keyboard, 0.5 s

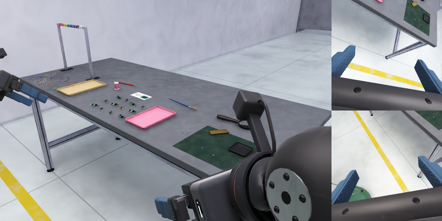R 44 255 298, -33 61 72, 90 -2 43, 110. L -392 288 742, 64 66 39, 71 -33 -62, 110. Camera 550, -1 41 91, 100 2 0

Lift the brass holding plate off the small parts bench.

R> d6 f5 w25 k2 e1 l1 x61 L> d13 f4 w5 k5 q5 l3 x57
